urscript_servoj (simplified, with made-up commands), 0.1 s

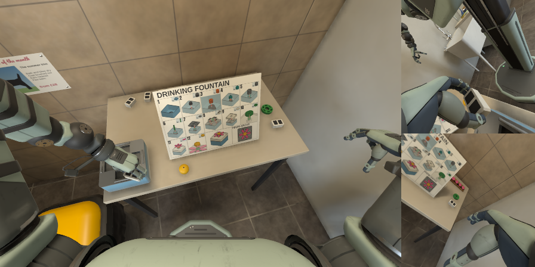R joints 144 10 -75 128 -66 -3 -47, 341 -446 260, 0 0 -100, 100 0 0, 81, tips 13 -11 103, 20 89 104, 5 90 105, -8 34 56. L joints 138 16 -21 127 -35 -30 -121, 321 224 149, 1 0 -100, 27 96 1, 50, tips 12 -8 105, 20 -70 105, 5 -70 105, -8 -36 46. Torso joints 780. Base. Head 0 57. Camera 123 -1 700, 54 0 -84, 0 -100 0
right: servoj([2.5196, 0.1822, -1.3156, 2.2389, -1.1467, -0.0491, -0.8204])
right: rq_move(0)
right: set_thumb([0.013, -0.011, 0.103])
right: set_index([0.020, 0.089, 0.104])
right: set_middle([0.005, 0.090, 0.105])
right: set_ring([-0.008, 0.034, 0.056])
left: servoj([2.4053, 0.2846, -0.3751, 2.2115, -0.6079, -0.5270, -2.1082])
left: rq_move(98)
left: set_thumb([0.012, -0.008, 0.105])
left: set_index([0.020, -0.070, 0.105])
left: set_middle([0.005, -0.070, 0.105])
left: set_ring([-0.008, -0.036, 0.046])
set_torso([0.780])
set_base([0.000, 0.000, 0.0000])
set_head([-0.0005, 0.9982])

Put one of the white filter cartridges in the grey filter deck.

right: set_thumb([0.013, -0.010, 0.103])
right: set_index([0.019, 0.089, 0.104])
right: set_ring([-0.009, 0.034, 0.056])
left: servoj([2.4422, 0.3547, -0.4405, 2.2086, -0.6122, -0.5047, -2.0419])
left: rq_move(144)
left: set_thumb([0.014, -0.026, 0.103])
left: set_index([0.019, -0.061, 0.104])
left: set_middle([0.005, -0.061, 0.103])
set_base([0.000, 0.000, -0.0001])
set_head([-0.0028, 0.9975])
